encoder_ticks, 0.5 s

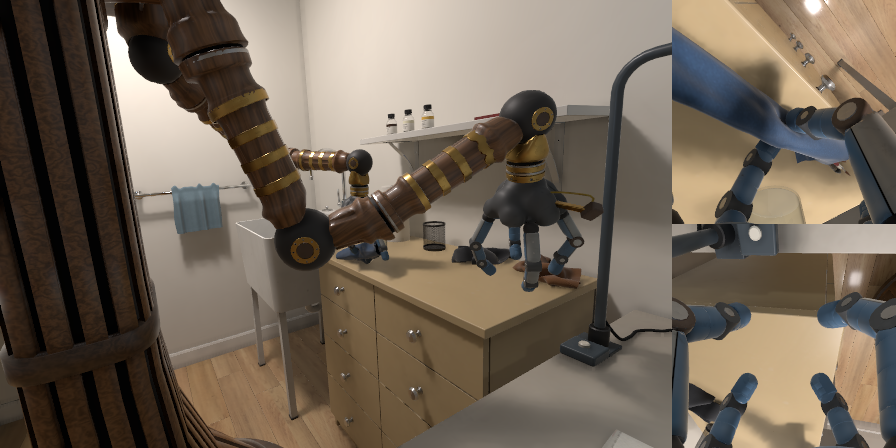R joints -5 15 33 109 5 -114 -158, 615 -408 270, 21 13 -97, -67 74 -5, 89, tips 0 -54 179, 54 0 179, 0 54 179, -54 0 179. L joints 42 59 -103 101 55 -89 64, 595 136 205, -2 8 -100, -100 0 2, 10, tips 0 16 176, 140 0 161, 0 -13 175, -140 0 161. Torso joints 464. Base. Camera 0 -781 494, 48 86 -18, 86 -50 -7
1996,2218,2419,3288,2103,749,248,89,0,-54,179,54,0,179,0,54,179,-54,0,179,2530,2717,873,3200,2677,1030,2776,10,0,16,176,140,0,161,0,-13,175,-140,0,161,464,0,0,2048

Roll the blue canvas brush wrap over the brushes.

1996,2218,2419,3289,2103,749,248,89,0,-54,179,55,0,179,0,55,179,-55,0,179,2553,2705,870,3182,2668,1072,2741,0,0,14,175,140,0,161,0,-10,174,-139,0,161,464,0,0,2048
